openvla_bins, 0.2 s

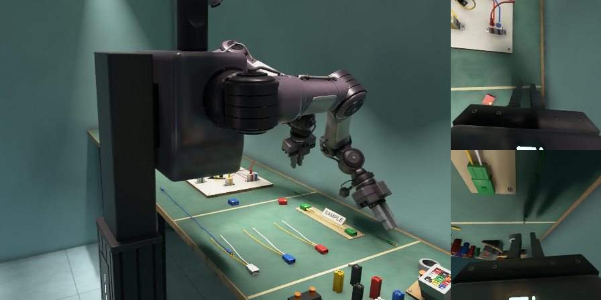R 461 209 1088, 42 84 -33, 78 -15 60, 18. L 259 48 1419, 3 73 68, 89 -33 31, 16. Base. Camera 526, 2 -97 -25

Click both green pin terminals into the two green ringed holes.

129 131 131 125 128 128 41 130 129 129 130 128 130 37 128 128 128
